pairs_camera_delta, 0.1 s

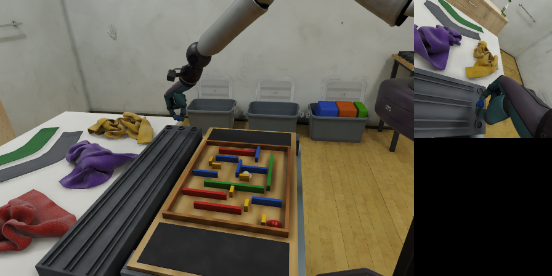R -101 -73 979, 11 90 41, -80 -17 58, 8, tips 15 29 124, 16 60 126, 7 44 67, -10 41 59, -22 40 54. Base. Camera 481, -6 -89 -45

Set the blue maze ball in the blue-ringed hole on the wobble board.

position x=+48 y=+7 z=-44 rotation rx=-3.0 ry=+2.2 rz=-3.5 grip=-8 thumb thumb_x=+1 thumb_y=+5 thumb_z=-1 index index_x=+1 index_y=-6 index_z=-2 middle middle_x=+0 middle_y=+0 middle_z=+0 ring ring_x=+0 ring_y=+0 ring_z=+0 little little_x=+0 little_y=+0 little_z=+0 | base forward=+0 left=+0 turn_left=+0.0
